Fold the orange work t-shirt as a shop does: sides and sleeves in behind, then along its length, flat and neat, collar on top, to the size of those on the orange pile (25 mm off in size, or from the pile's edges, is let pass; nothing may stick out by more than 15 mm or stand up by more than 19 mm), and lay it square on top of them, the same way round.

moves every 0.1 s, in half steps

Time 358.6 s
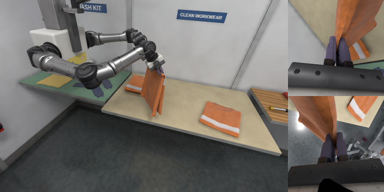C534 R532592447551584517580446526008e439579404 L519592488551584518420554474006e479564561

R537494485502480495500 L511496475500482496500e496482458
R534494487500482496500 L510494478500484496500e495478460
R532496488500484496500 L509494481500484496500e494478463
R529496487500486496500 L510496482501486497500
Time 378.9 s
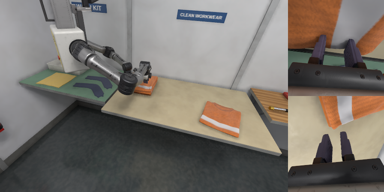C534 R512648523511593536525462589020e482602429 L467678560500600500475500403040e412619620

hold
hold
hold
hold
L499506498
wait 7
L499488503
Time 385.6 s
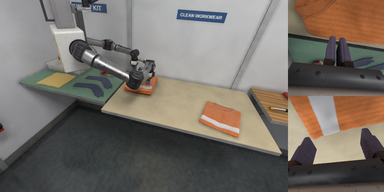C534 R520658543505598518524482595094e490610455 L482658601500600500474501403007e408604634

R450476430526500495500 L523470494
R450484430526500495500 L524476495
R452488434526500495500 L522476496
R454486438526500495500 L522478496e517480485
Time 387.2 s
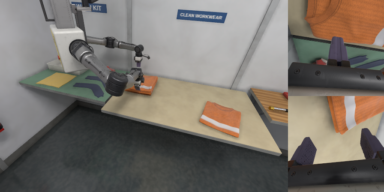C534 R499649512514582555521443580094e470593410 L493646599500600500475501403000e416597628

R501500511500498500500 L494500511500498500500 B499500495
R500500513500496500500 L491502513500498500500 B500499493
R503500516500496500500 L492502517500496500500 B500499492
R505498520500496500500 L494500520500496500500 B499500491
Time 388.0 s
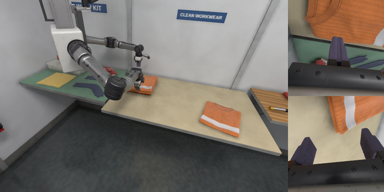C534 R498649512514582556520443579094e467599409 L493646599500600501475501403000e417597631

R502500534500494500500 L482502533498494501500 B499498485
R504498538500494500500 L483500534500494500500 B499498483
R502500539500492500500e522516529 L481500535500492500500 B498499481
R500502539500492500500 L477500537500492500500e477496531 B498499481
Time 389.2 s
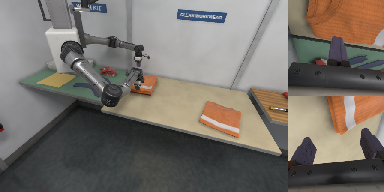C534 R498649513514582555520443580094e461612411 L492646599501600500475500403000e420597638

R500500553500490500500 L472502550501490502500 B499497476
R504500551499492498500 L476500548500492500500 B498498476
R500500553500492500500 L471500551500492500500 B498498475
R500500553502490499500 L468500550500490500500e464492536 B498497475
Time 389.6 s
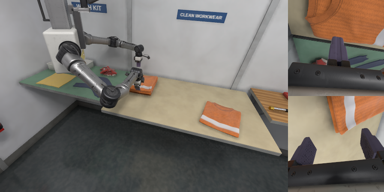C534 R498649513514582555521443580094e459615412 L492646600500600501475501403000e422598640

R503500549500490500500 L473500547498490501500e465492534 B499497476
R503500549500490500500 L475500547500490500500e466496531 B499498476
R502500552500490500500 L474500549500490500500e464498532 B498498476
R497502552500490500500 L470500549500490500500e464498532 B499497477
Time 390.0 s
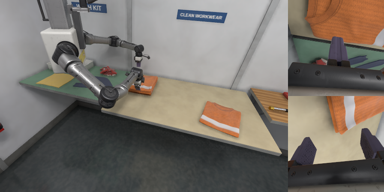C534 R498649513514582555520443580094e456617414 L493646599500600500475500403000e423596642

R501498546500492500500 L473500546500492500500e464494532 B499497478
R505496544500492500500 L477500541500492500500 B498498478
R499500547500492500500 L473500543500490500500 B499498478
R498504545500492500500 L473500543500492500500 B500498479
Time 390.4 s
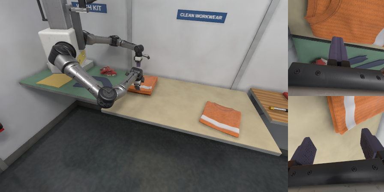C534 R498649513514582555521443580094e453618415 L492646599500600500475500403000e424595643

R503500540500492500500 L479500540500492500500 B499498481
R502498539500492500500 L480500538500492500500 B499498482
R498500538500492500500 L477500537500494500500 B499498482
R501500535502494499500 L480500533500494500500 B499498483
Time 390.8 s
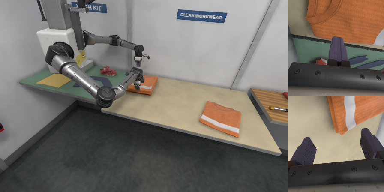C534 R498649513514582555520443580094e451618417 L492646599500600500475500403000e424595645

R500500533502494499500 L483500530500494500500 B500498484
R501500530500494500500 L484500527500494500500 B500498486
R502498528 L486500526500494500500 B499499487
R500500524500496500500 L485500525 B499499488
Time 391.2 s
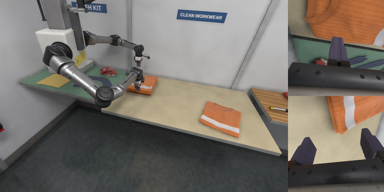C534 R499649512514582556521443579094e449619418 L493646599501600500475500403000e425594645

R499502522500496500500 L486500522500496500500 B500499489
R501500517499496498500 L492500517500496500500 B500499491
R502498514499496498500 L494500516500496500500 B500499493
R500500513 L491500513 B500499494
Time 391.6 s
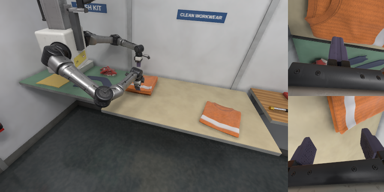C534 R499649512514582555520443580094e448619418 L493646599500600500475500403000e425593645

R501500511 L493500510 B499499495
R501500506 L496500506
R499500503500498500500 L497500503500498500500 B500500499
L501500502
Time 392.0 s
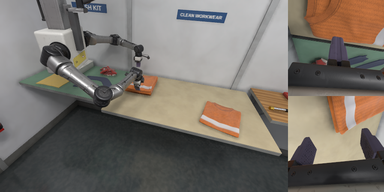C534 R498649512514582555520443579094e447619418 L492646599501600500475500403000e425593645

hold
hold
hold
L511506510498500501500
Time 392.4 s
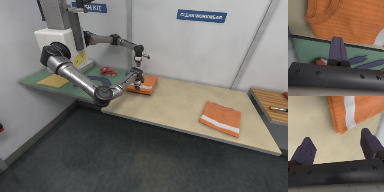C534 R498649512514582555520443580094e447619418 L492646599501600500475500403000e425593645

L525512521
L533516529496502502500
L537520532496502502500
L541522536496502500500
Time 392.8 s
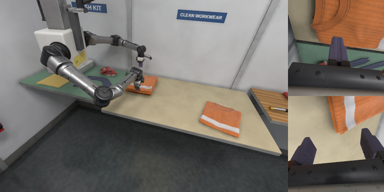C534 R498649512514582555520443580094e447619418 L499650605499600498474498403000e427594644

L545524541494502501500
L547526545495500503500
L549532544496500500500
L542546543496500500500
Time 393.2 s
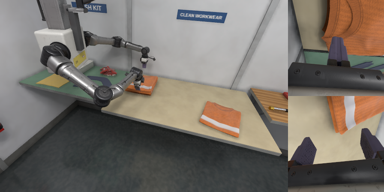C534 R498649512514582555520443580094e447619418 L509656614498600493474493404000e432597639

L531558539496500502500
L524564533496500502500
L521566526497500499500
L513568514
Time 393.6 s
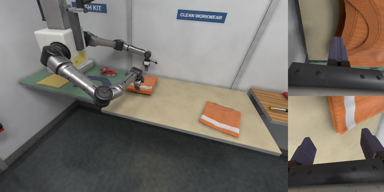C534 R498649512514582555520443580094e447619418 L515669622497599490474489404000e437604632

L504568505
L500564500
L500556500e512520477
L500548500
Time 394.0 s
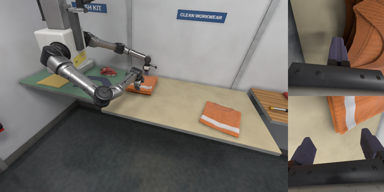C534 R498649512514582555520443580094e447619418 L516682623497599490474489404000e440609627

L497552497
L497530495
hold
hold
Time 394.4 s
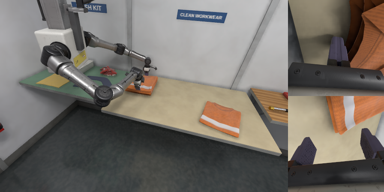C534 R499649513514582556520443579094e447619419 L516686624498599489474489404000e440611624

hold
L495508494
L495498494
L496488491
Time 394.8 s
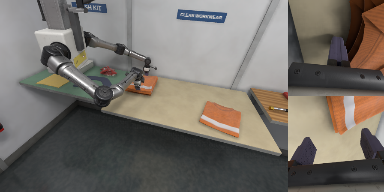C534 R499649513514582556520443579094e447619418 L516685623498599490474490404000e440611625

L497482493
L499484498
hold
hold
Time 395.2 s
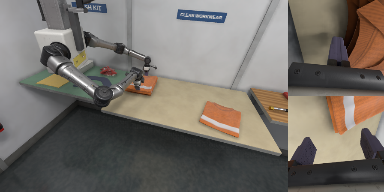C534 R498649512514582555520443579094e447619418 L515683623498600490474490404000e439610627

hold
hold
L503500507504502500500
L505500515508502498500
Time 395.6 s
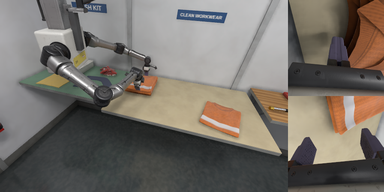C534 R498649512514582555520443580094e447619418 L516683623497600492473491404000e440609626

L506500517510500498500
L505502515510500498500
L504502509505500497500
L502500504
